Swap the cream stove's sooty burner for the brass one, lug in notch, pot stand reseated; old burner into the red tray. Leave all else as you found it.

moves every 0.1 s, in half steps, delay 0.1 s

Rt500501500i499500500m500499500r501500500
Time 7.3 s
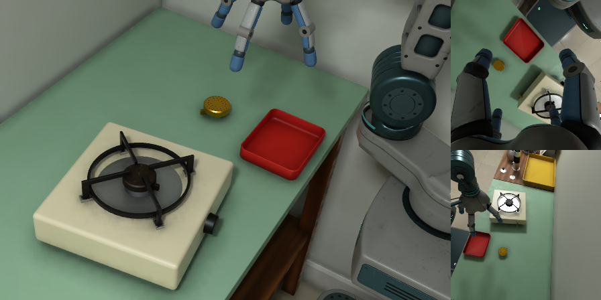C542 R533658497500600500449500414160t500407658i593500658m500593658r407500658e603602484

R494502493t500512500i488500500m500488500r512500500
R482506485500498500500
R465510469500496500500t500511499i489500499m500489499r511500499e469498486
R449516455500494500500t500511499i490500499m500490499r510500499e456498481
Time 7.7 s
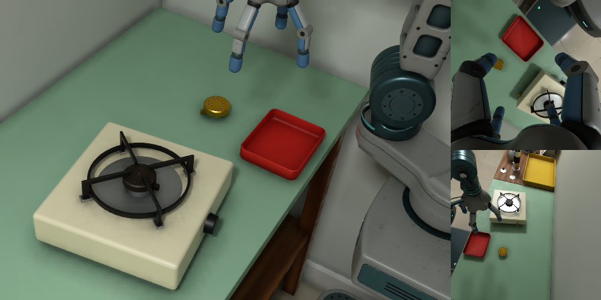C542 R530659495500600500450500414146t500418658i583500658m500583658r417500658e602602483

R435522441500494500500t500512500i489500500m500489500r511500500
R428524436500494500500t500513500i488500500m500488500r512500500
R426526435500492500500t500513500i488500500m500488500r512500500
R425528433499492502500t500512500i488500500m500488500r512500500
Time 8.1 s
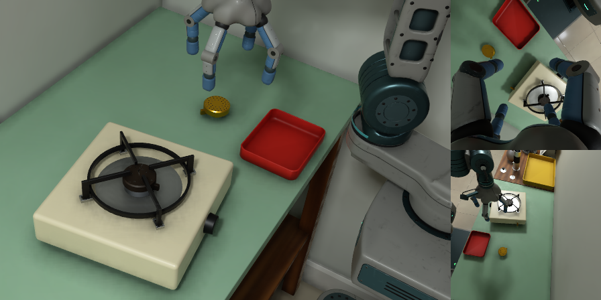C542 R517663483501600500453500412118t500433657i570500658m500570658r430500658e590602480

R425528433499492502500t500512500i488500500m500488500r512500500
R424530435501494503500t500512500i488500500m500488500r512500500
R424532435501494503500t500512500i488500500m500488500r512500500
R426532435499492502500t500512500i488500500m500488500r512500500
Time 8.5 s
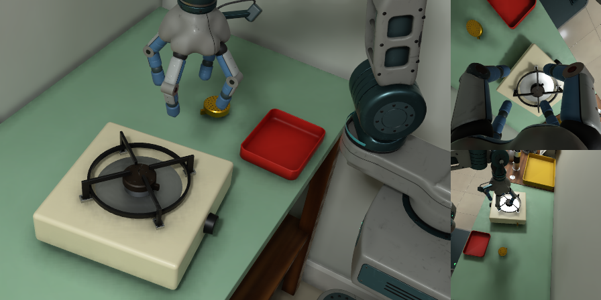C542 R503669471501600500458500409092t500446657i558500658m500558658r442500658e574603475

R428534436499492502500t500512500i488500500m500488500r512500500
R427538438499492502500t500512500i488500500m500488500r512500500
R431540439499494502500t500512500i488500500m500488500r512500500
R441544447499496502500t500512500i487500500m500487500r513500500
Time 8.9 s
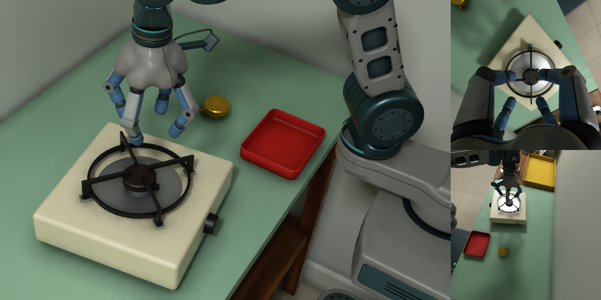C542 R485677455501600500463500407060t500463657i542500658m500542658r458500658e558608467

R458542465499496502500t500512500i487500500m500487500r513500500
R477536483t500511500i487500500m500487500r513500500
R491524495t500505500i488500500m500487500r513500500
Rt500504500i494500500m500494500r506500500
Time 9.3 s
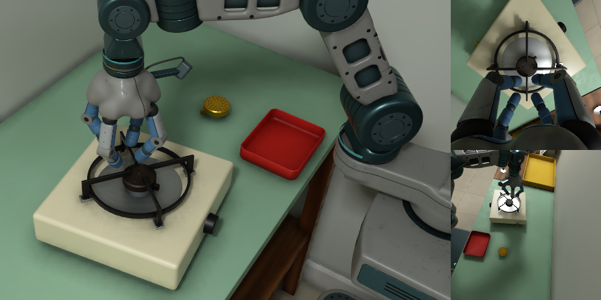C542 R478685449501600500465500406030t500478658i527500658m500527658r473500658e548612462

Rt500501500
Rt500505499i495500498m500495498r505500498
Rt500501500i497500500m500498500r502500500
Ri498500500
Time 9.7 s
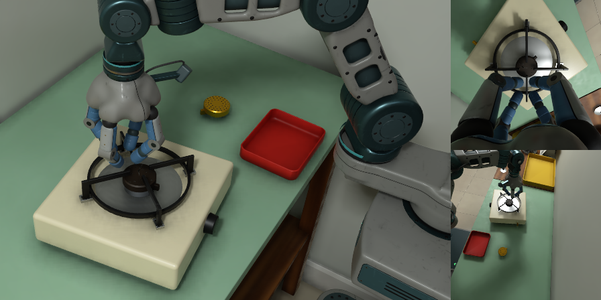C542 R478686449500600500465500406020t500481657i521500657m500521657r479500657e548612462

hold
Rt500499500
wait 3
R498512499
R497526497
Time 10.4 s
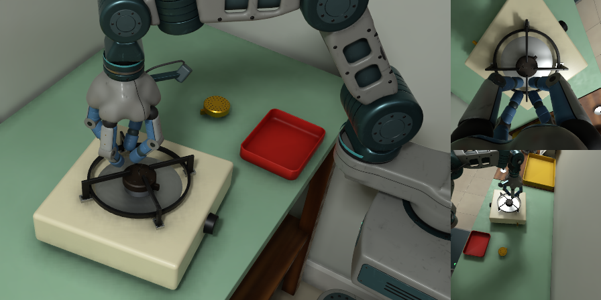C542 R478686449500600500465500406021t500480657i520500658m500520658r480500658e548612462

R498538495500498500500
R498542495
R499540497
R500532500
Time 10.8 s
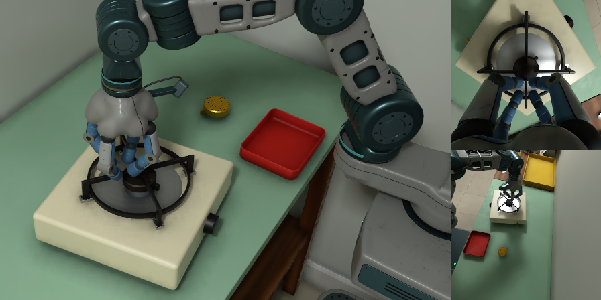C542 R477694448500600500466500406021t500480657i520500658m500520658r480500658e547614461

R500518500
hold
hold
Rt500505500i495500500m500494500r506500500
hold
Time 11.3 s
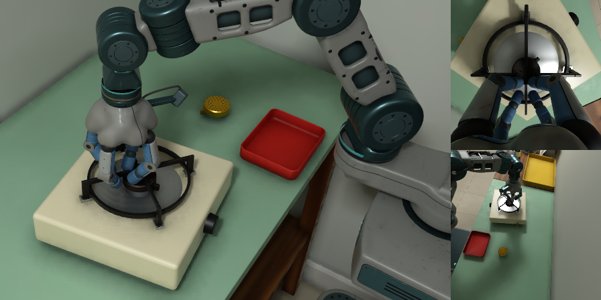C542 R477697448500600500466500406021t500480657i520500658m500520658r480500658e546614461

Rt500505500i495500500m500494500r506500500
Rt500505500i495500500m500494500r506500500
Rt500503498i494500497m500493497r506500497
Rt500511493i482500490m500482489r518500489
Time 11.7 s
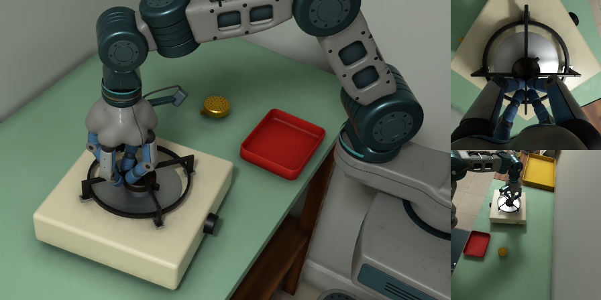C542 R477697448500600500466500406011t500485658i516500658m500515659r485500659e546614461

Rt500518488i472500481m500471480r528500480
Rt500520488i470500479m500469478r531500478
Rt500518489
Rr529500479
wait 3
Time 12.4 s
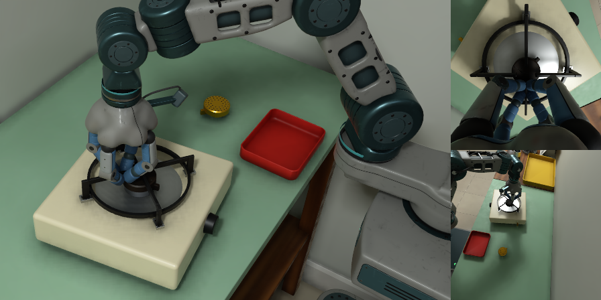C542 R477698448500600500466500406006t500488656i513500656m500512657r488500657e546614461

hold
hold
R502496501
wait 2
R500498500
hold
R500490500
R500478500
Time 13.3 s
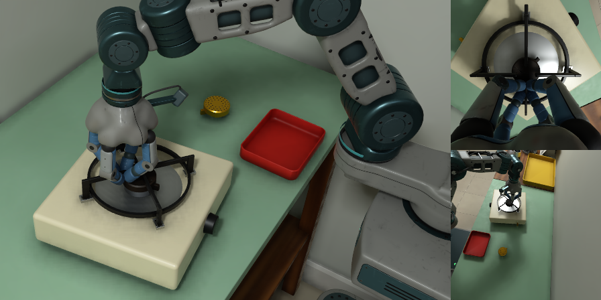C542 R477697448500600500466500406006t500488656i513500656m500512657r488500657e546614461

R500462504
R500450511
R496446533
R491450563501500498500
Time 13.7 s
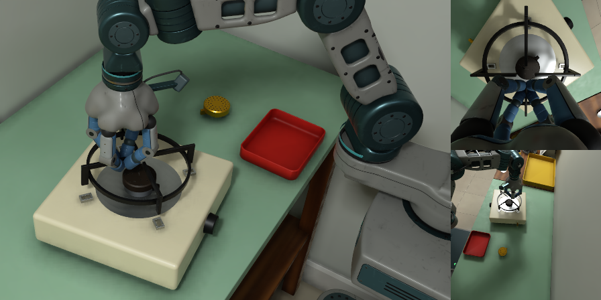C542 R477689449499600500466499406006t500488656i513500656m500512657r488500656e547613462

R487464589
R486480604501500498500
R487496608501500496500
R486506610
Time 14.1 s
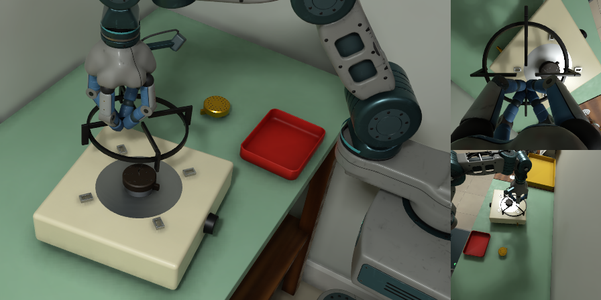C542 R474683468501600500466500406006t500488656i513500656m500512657r488500656e547614469

R487516608
R487522608501500498500
R488530605
R487538602
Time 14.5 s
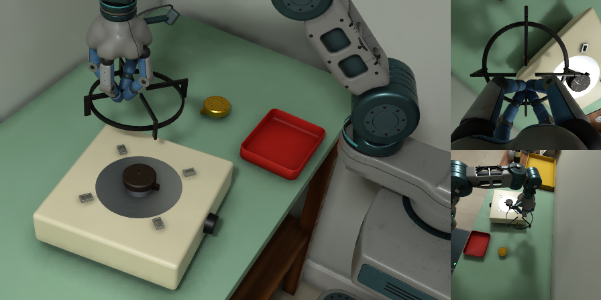C542 R471687491502600500466501406006t500488656i513500656m500512657r488500656e542619479

R488546598
R490554595503500499500
R490566582
R491576563
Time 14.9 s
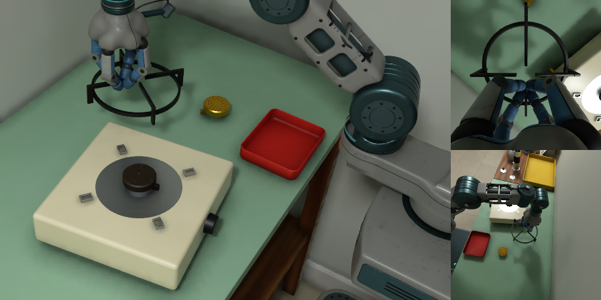C542 R469698512503600500467501406006t500488656i513500656m500512657r488500656e536627489

R493570540
R497554518
R499532502
R501512498
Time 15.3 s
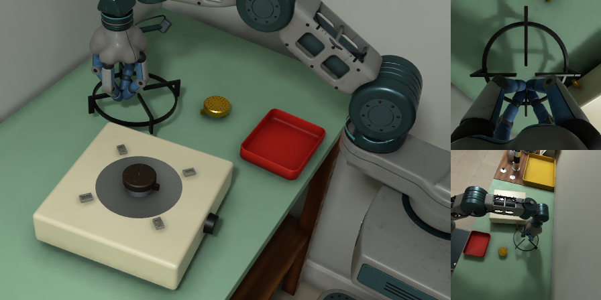C542 R468712519503600500467501406006t500488656i513500656m500512657r488500656e533635494

hold
R502498501501500498500
hold
R501498498
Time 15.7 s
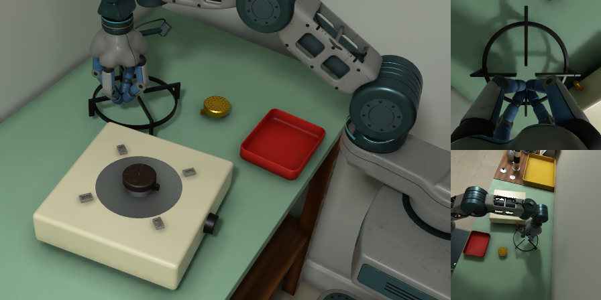C542 R468713519504600501467502406006t500488656i513500656m500512657r488500656e533636494

hold
hold
R501498498
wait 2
R500508500t500517490m500470478r528500480
R500518500499500497500
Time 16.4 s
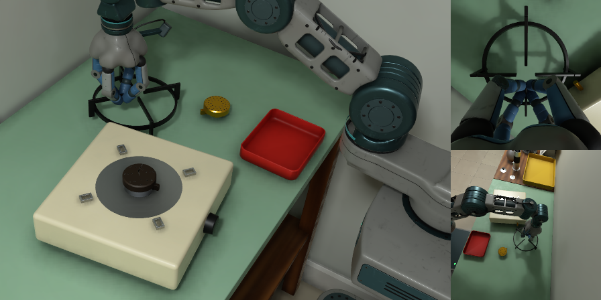C542 R468713519504600501467502406006t500488656i513500656m500512657r488500656e533636494

R500524500
R500524500t500513493i478500486m500477485r522500486
R502514501t500504498i492500496m500492496r508500496
Rt500499500i501500500m500501500r499500500
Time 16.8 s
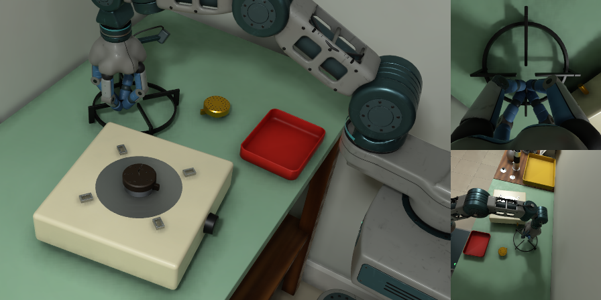C542 R468718519505600500467502406006t500488656i513500656m500512657r488500657e531638494

Rt500497500i503500500m500503500r497500500
Rt500496500i504500500m500503500r496500500
hold
hold
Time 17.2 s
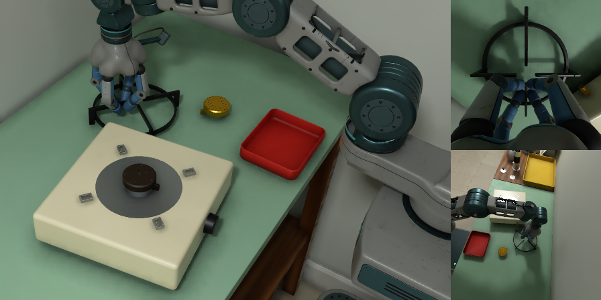C542 R468718519505600500467502406011t500485656i516500657m500515657r485500657e531638495

Rt500500499m500501499
Rt500501500
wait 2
R500486500t500499500m500501501r499500500
R500468500t500498501i501500500m500502501r498500500
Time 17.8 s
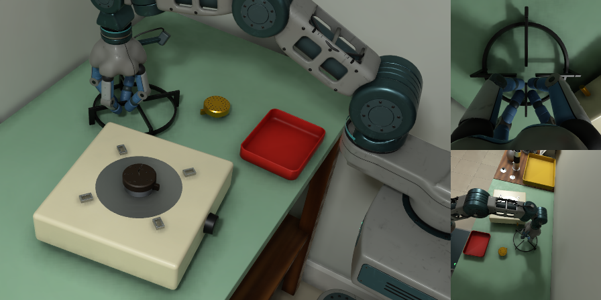C542 R468718519505600500467502406015t500484656i518500657m500517656r483500657e531638494

R501450496t500497501
R502438490500504500500t500492501i507500500m500507500r493500500
R506426472500510500500t500481500i519500500m500518500r482500500
R512420451500516500500t500478500i527500500m500526500r474500500
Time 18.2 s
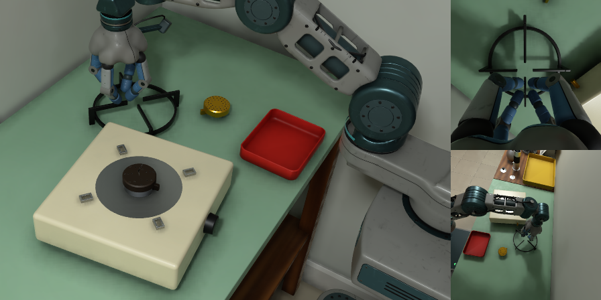C542 R468709518504600500466502406021t500480657i520500657m500520657r480500657e533635493

R518428430502522501500t500480500
R521440416502528501500m500513500r487500500
R522456408499532502500i505500500
R524466404499532502500t500498500
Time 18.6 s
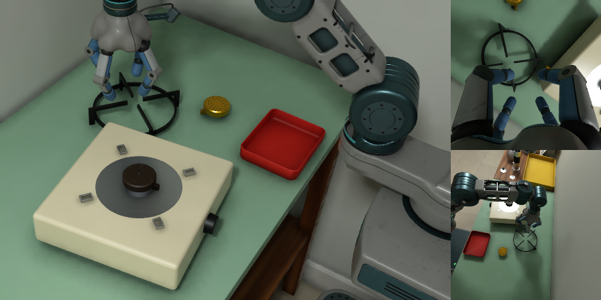C542 R471694505503600501452502413070t500455657i545500657m500544657r456500657e539624485

R525476400500534500500
R525482396500534500500
R525490396499534502500
R526494399499534502500
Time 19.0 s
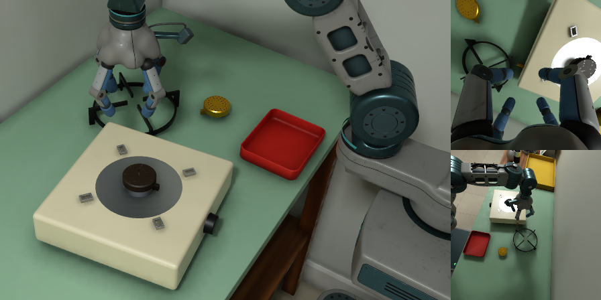C542 R476689487502600501434502425073t500454657i546500657m500546657r454500657e546614475

R526500399500534500500
R524506398498534499500
R522514408497530501500
R520518426499526502500
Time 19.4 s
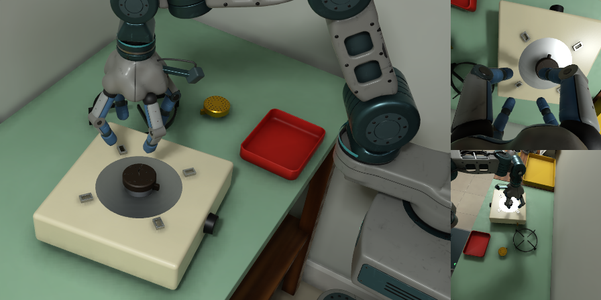C542 R481688462501600501416501446074t500454657i546500657m500546657r454500657e552610465

R512520451500516500500
R506520474498508499500
R501514492
hold
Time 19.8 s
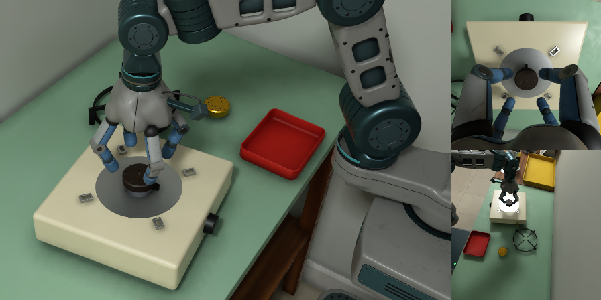C542 R484692451500600501409500458074t500454657i546500657m500546657r454500657e553609460

hold
hold
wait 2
R499500502
hold
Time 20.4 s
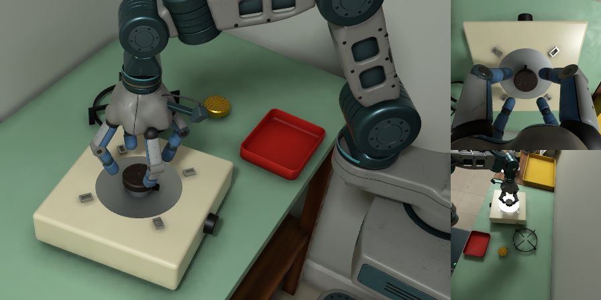C542 R484693451500600500409500458074t500454657i546500657m500546657r454500657e553609461

hold
hold
R500510500
R500520500
R500530500
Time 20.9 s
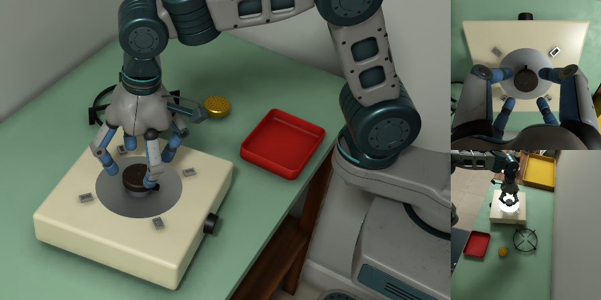C542 R484694451500600500409500458074t500454657i546500657m500546657r454500657e553609461

R500534500
R500532500
R500524500
R502514501
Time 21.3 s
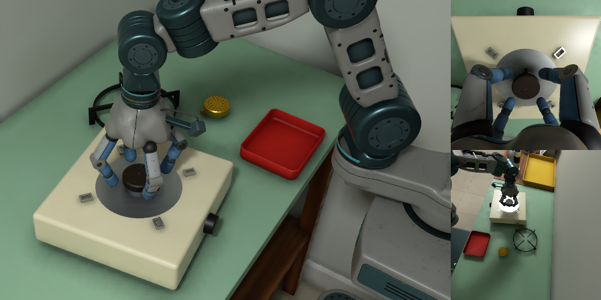C542 R484701451500600500409500458074t500454657i546500657m500546657r454500657e551610461

hold
hold
Rt500506500i495500500m500494500r505500500
Rt500512500i488500500m500488500r512500500
Rt500512500m500488500
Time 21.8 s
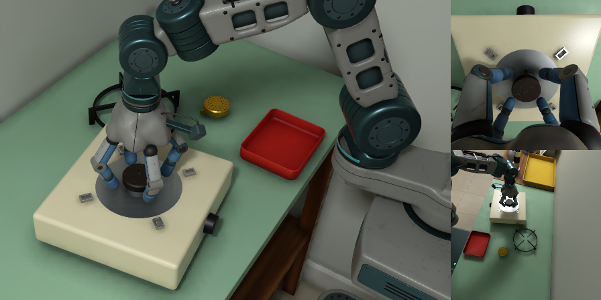C542 R484702451500600500409500458072t500455657i546500657m500545657r455500657e551610461

Rt500510500i489500500m500489500r511500500
Rt500504498i493500498m500491497r507500498
Rt500512494i480500492m500479491r519500492
Rt500520490i469500485m500468484r530500485
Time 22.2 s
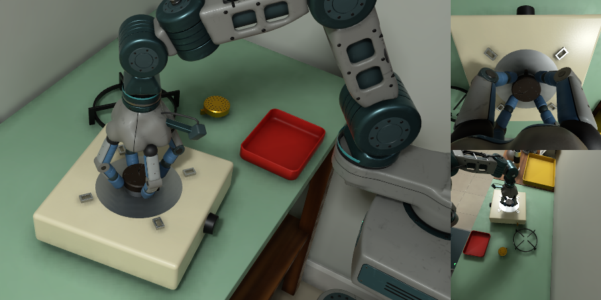C542 R484702451500600500409500458054t500464658i537500658m500537658r464500658e551610461

hold
Ri469500485m500468484r530500486
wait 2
R500486500
R500472500
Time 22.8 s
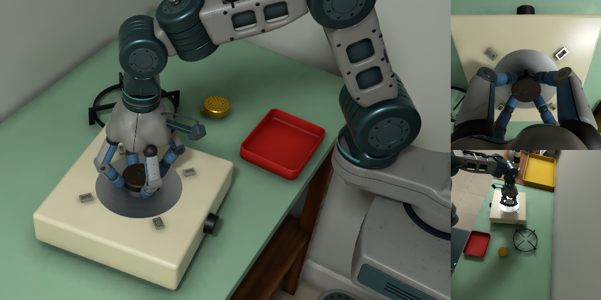C542 R484702451500600500409500458051t500465656i536500657m500536657r465500657e551610461

R505464504502504501500
R515464512502510501500
R534468528500524500500e538484523
R558476545498538499500
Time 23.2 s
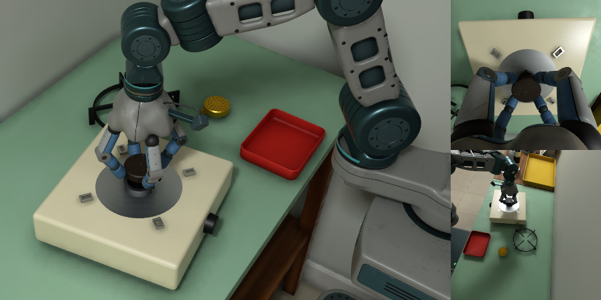C542 R485697452500600500408500460051t500465656i536500657m500536657r465500657e554608461

R574486558500548500500
R583494564500554500500
R586500567501556498500
R585504569499558497500
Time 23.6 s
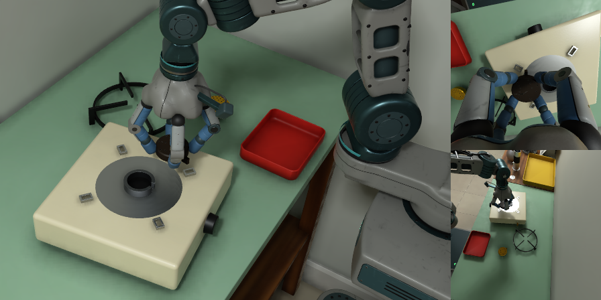C542 R499693463499600500400499493051t500465656i536500657m500536657r465500657e568604468

R586506567499558497500
R584508566501556498500
R586512567501556498500
R586516567500556500500
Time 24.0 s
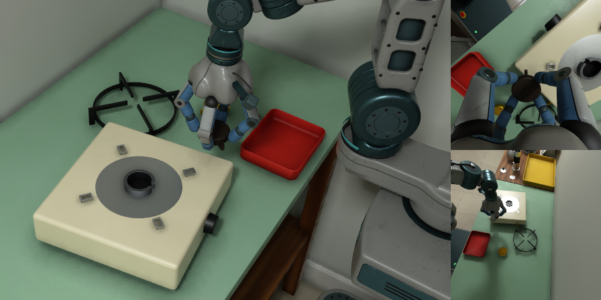C542 R517694477500600500406500534051t500465656i536500657m500536657r465500657e584602472

R584518566500556500500
R584520566501554498500
R580526565501554498500
R577530562499552497500
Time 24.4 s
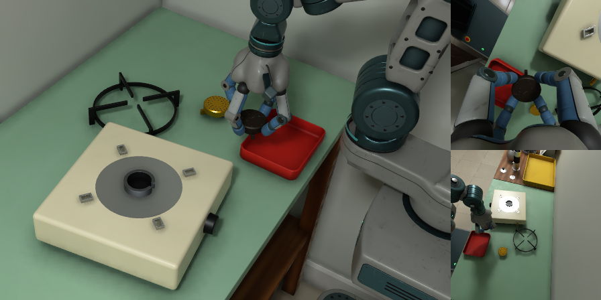C542 R533698489499600500424499565051t500465656i536500657m500536657r465500657e599603473

R564530550499542497500e535502531
R548530537501532498500e537496566
R539532532502526501500e532494572
R530532522500518500500e515494555
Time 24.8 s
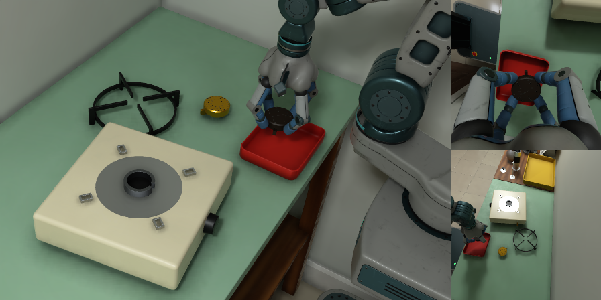C542 R549705502500600500453500588051t500465656i536500657m500536657r465500657e607603479

R517532511500510500500t500518493e498494538
R505522504e494496521
R502508501
hold
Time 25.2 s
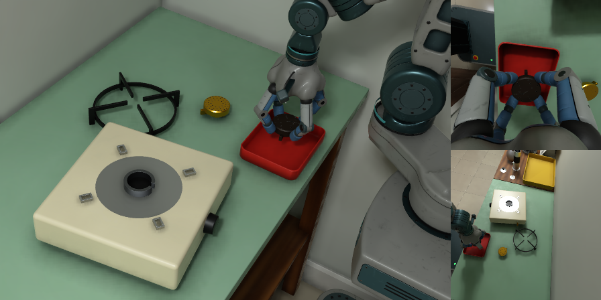C542 R553712505500600500461500592051t500465656i536500657m500536657r465500657e607602488

hold
hold
R500510500
R500524500e482498514
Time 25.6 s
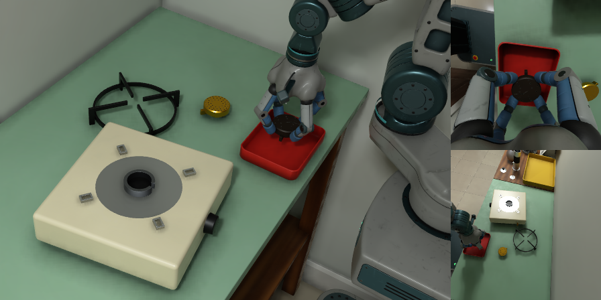C542 R553712505500600500461500592051t500465656i536500657m500536657r465500657e608602488

R498534499e475500520
R500534500e473502520
R500532500e474502518
R500528500t500514495i476501489m501475489r523501490e477502515
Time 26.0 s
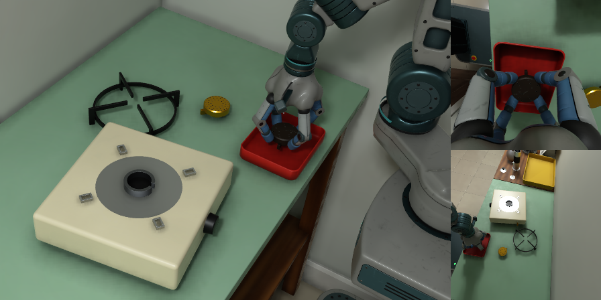C542 R553718505501600500461500592051t500465656i536500657m500536657r465500657e602602491

R502518501t500505498i492500497m500491497r508500497
Rt500499500i501500500m500501500r499500500
Rt500497500i503500500m500503500r497500500
Rt500496500i504500500m500504500r496500500
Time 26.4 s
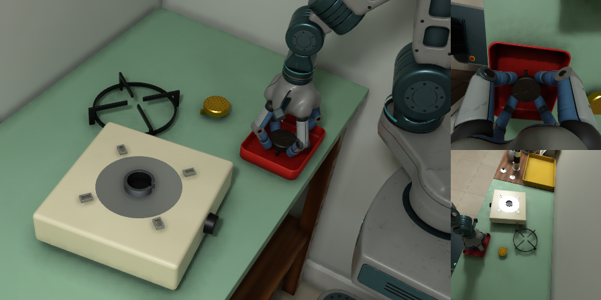C542 R553722505500600500461500592054t500464656i537500657m500537657r464500657e599603493

hold
Rt500499500
Rt500499500i502500500m500502500r498500500
Rt500498501
Rr498500500
Rt500498501
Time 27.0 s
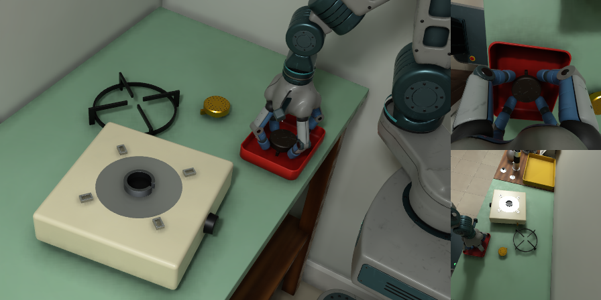C542 R553722505500600500461500592064t500459657i542500657m500542657r459500657e599603493

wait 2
R500484500
R498468499e532498501
R495460502500504500500e535500505
R488462508498508499500t500495500i505500500m500504500r496500500e523500507
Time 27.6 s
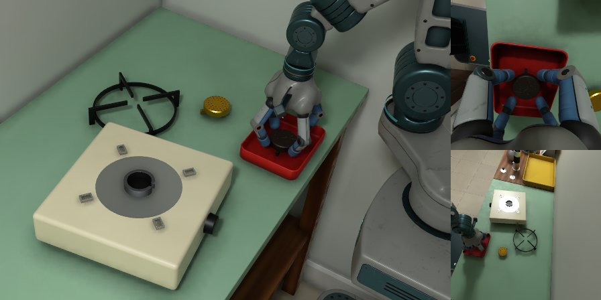C542 R553719505500600500461500592065t500458657i542500657m500542657r458500657e602602493

R465466523498522499500
R444472541500536500500
R426478555500546500500t500499500m500502500
R415484560500552500500
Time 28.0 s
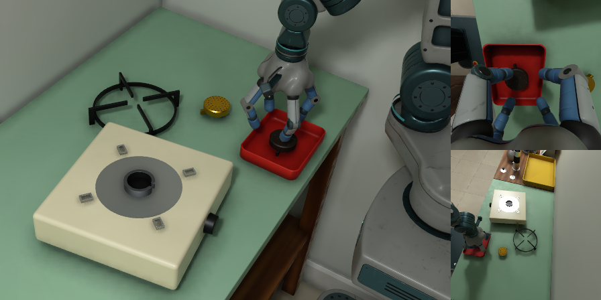C542 R547712510500600500475500597073t500453657i546500657m500545657r455500657e602603495

R411490565502556501500
R412496563502556501500
R418504557502550501500
R432512549501544503500
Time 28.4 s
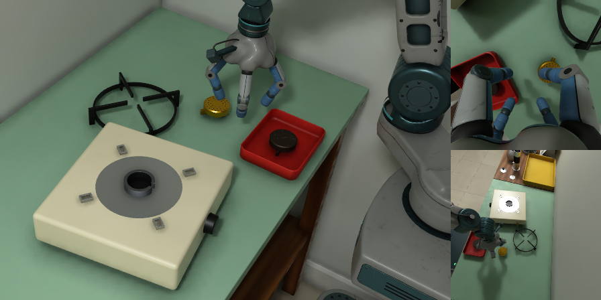C542 R529709523501600499514500599074t500453657i547500657m500546657r454500657e585606500

R453518533501528503500
R477522517502514501500
hold
R498506499
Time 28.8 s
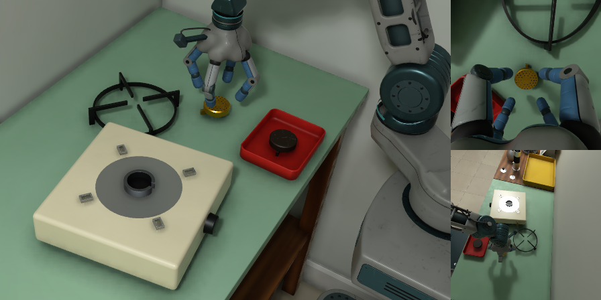C542 R519712530501600499536501593074t500453657i547500657m500546657r454500657e574611504

hold
hold
hold
R500510500
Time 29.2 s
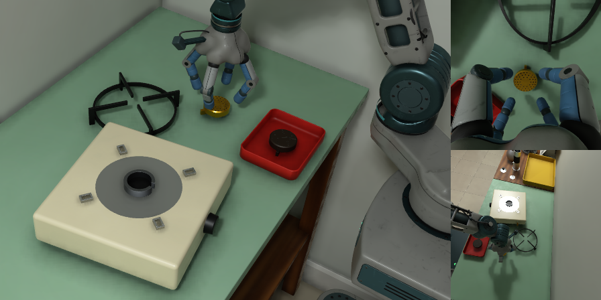C542 R518713530500600500536500593074t500453657i547500657m500546657r454500657e574611504

R502520501
R502530501
R502534501
R501534498
